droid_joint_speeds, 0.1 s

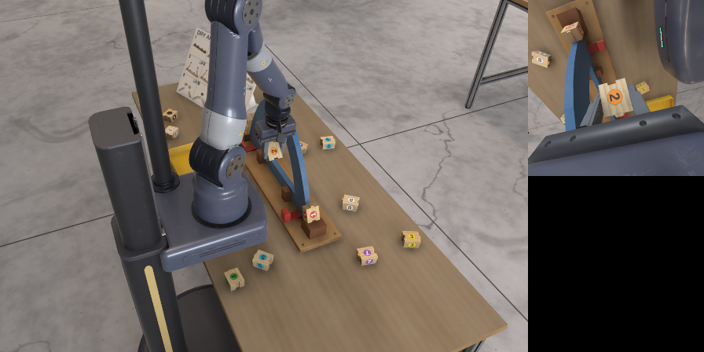R joints -28 17 128 12 33 -73, 275 146 267, -1 12 -99, -100 -3 1, 43. Torso joints 588. Base. Camera -188 -872 1170, 29 68 -67, 92 -39 1

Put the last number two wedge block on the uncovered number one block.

[1.26, 0.30, 0.01, 0.91, -0.04, -2.07, 0.69, 0.000, 0.000, 0.000, 0.00]
